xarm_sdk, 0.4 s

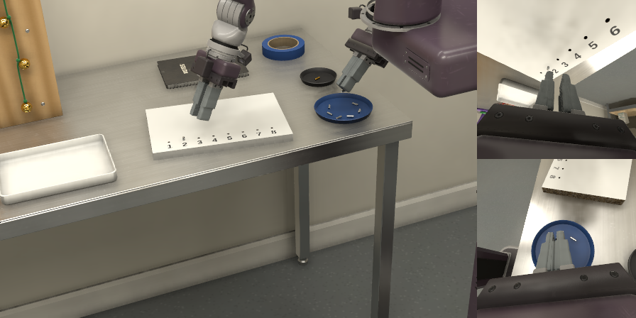R 401 114 69, -20 71 -67, 96 26 0, 4. L 403 451 77, -13 46 -88, -94 -33 -3, 14. Camera -1006 836 855, 81 -27 -52, -34 -94 -6
right.set_servo_cartesian([401.1, 114.4, 69.4, -179.7, -47.9, 105.2])
right.set_gripper_position(37)
left.set_servo_cartesian([402.7, 450.9, 77.5, -177.8, 28.3, -69.4])
left.set_gripper_position(124)

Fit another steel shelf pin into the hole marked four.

right.set_servo_cartesian([400.0, 118.7, 89.9, -179.9, -50.0, 97.4])
right.set_gripper_position(44)
left.set_servo_cartesian([397.3, 391.0, 86.2, -175.9, 10.0, -72.0])
